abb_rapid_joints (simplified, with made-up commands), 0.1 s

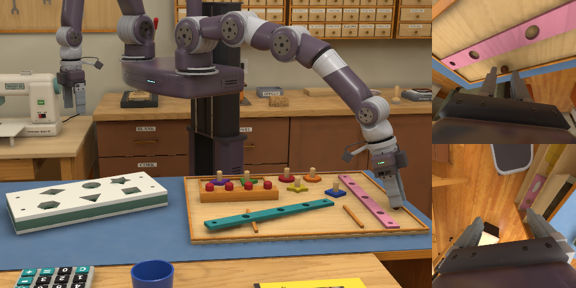R joints -12 14 31 123 0 13 12, 322 -132 167, 0 0 -100, 0 100 0, 94. L joints 105 82 7 41 -7 30 15, -119 786 36, -15 31 -94, -91 -42 1, 32. Torso joints 841. Base. Camera 925 1455 501, -57 -77 -27, -80 60 0
T_ROB_R: MoveAbsJ [-11.7,14.1,30.6,122.6,0.0,12.8,11.8], v10, fine, tool0;
T_ROB_R: g_MoveTo 94.0;
T_ROB_L: MoveAbsJ [105.5,81.7,7.3,40.9,-7.2,30.4,15.0], v10, fine, tool0;
T_ROB_L: g_MoveTo 32.0;
Set_torso [841.1];
Set_base [0.0,0.0,0.0];

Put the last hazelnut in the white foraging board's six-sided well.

T_ROB_R: MoveAbsJ [-11.7,14.1,30.6,122.6,0.0,12.7,11.7], v10, fine, tool0;
T_ROB_L: MoveAbsJ [105.6,82.6,7.5,40.4,-6.5,29.4,14.4], v50, fine, tool0;
T_ROB_L: g_MoveTo 32.6;
